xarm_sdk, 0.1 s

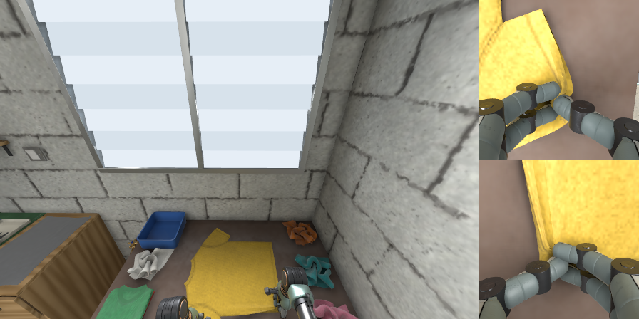R 451 -164 15, 4 12 -99, 100 0 4, 0, tips 0 -1 138, 12 3 141, -12 7 143. L 362 150 17, 4 -23 -97, -100 0 -4, 0, tips 0 4 139, 12 -7 144, -12 -8 143. Base. Head 0 28. Camera 141 0 881, 88 0 -47, 0 -100 0
right.set_servo_cartesian([450.7, -163.8, 15.4, 177.6, -6.7, 90.0])
right.set_gripper_position(0)
right.move_thumb(0.0, -0.9, 137.6)
right.move_index(11.5, 2.7, 141.4)
right.move_middle(-11.5, 6.7, 142.9)
left.set_servo_cartesian([362.2, 150.4, 16.5, -177.8, -13.3, -90.6])
left.set_gripper_position(0)
left.move_thumb(0.0, 3.6, 139.5)
left.move_index(11.5, -7.4, 143.6)
left.move_middle(-11.5, -8.2, 143.2)
base.move(0.0, 0.0, 0.0)
head.move(0.0, 27.9)

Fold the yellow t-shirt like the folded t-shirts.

right.set_servo_cartesian([454.3, -163.7, 12.7, 177.8, -6.8, 90.0])
right.move_thumb(0.0, 7.1, 134.6)
right.move_index(11.5, -4.3, 138.4)
right.move_middle(-11.5, -5.3, 137.9)
left.set_servo_cartesian([365.8, 149.4, 13.9, -177.9, -13.3, -90.5])
left.move_thumb(0.0, -9.4, 133.5)
left.move_index(11.5, 6.6, 137.6)
left.move_middle(-11.5, 4.7, 138.2)
head.move(0.0, 28.1)
